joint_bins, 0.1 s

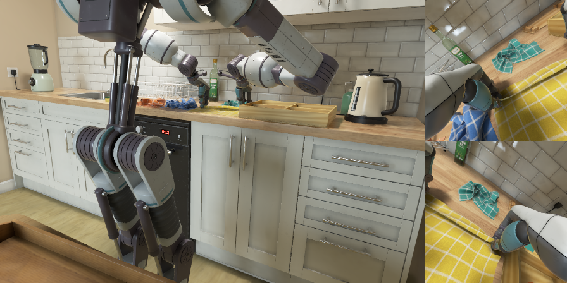R joints 62 36 -68 106 24 -78 65, 706 -70 934, 6 -1 -100, 100 -1 6, 0, tips 20 49 155, 26 66 155, 5 61 154. L joints 105 44 -123 107 35 -52 92, 712 176 934, 6 1 -100, -100 0 -6, 0, tips 22 -50 154, 31 -67 156, 7 -62 155. Torso joints 553. Base. Camera -654 -606 1128, 86 45 -25, 47 -88 3

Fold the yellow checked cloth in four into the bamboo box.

128 128 129 127 131 127 127 0 128 128 128 128 128 128 128 128 128 129 127 128 126 133 129 125 0 128 128 128 128 128 128 128 128 128 128 128 128 128
